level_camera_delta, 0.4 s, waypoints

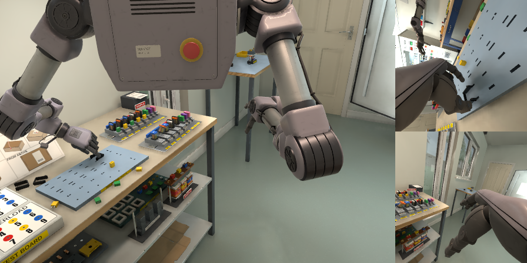R 176 444 1012, -38 81 45, 18 -42 89, 96, tips 15 -12 123, 26 105 124, 5 106 125, -16 106 122, -40 102 103. L -454 605 1067, 27 84 47, -91 7 40, 32, tips 15 -13 124, 23 -76 125, 5 -43 75, -11 -40 66, -27 -38 60. Base. Camera 655, -1 44 90, 100 3 0

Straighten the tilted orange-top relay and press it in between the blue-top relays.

R500500500t500500500i500500500r500500500 L500471500500500500498t500497500i500499500m500500500r500500500l500500500 B500500500
